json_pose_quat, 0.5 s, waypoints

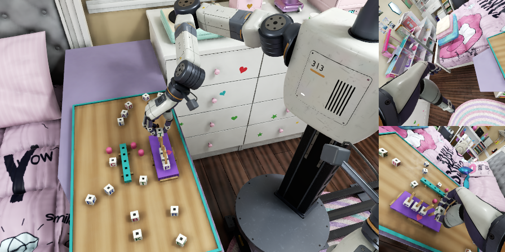R 441 -341 862, 0 0 -100, 91 -41 0, 18, tips 15 31 124, 21 64 125, 4 64 125, -13 59 121, -28 61 109. L 575 244 1094, 0 0 -100, -100 0 0, 96, tips 15 12 123, 21 -106 124, 4 -106 125, -13 -107 122, -28 -104 102. Base. Camera 779 212 1546, -45 -53 -72, -77 64 1
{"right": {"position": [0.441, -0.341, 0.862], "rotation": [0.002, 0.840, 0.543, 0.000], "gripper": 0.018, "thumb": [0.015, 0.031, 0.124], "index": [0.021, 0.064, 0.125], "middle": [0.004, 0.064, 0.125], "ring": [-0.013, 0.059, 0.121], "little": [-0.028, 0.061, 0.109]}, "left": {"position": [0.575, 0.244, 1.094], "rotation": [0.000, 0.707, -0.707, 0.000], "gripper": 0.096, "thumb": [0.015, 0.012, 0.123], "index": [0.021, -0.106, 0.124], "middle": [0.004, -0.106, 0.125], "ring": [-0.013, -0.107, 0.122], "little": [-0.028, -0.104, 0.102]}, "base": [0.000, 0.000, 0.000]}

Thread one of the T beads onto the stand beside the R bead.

{"right": {"position": [0.441, -0.340, 0.803], "gripper": 0.003, "thumb": [0.016, 0.041, 0.121], "index": [0.021, 0.057, 0.123], "middle": [0.004, 0.061, 0.123]}, "left": {"position": [0.575, 0.244, 1.093]}}
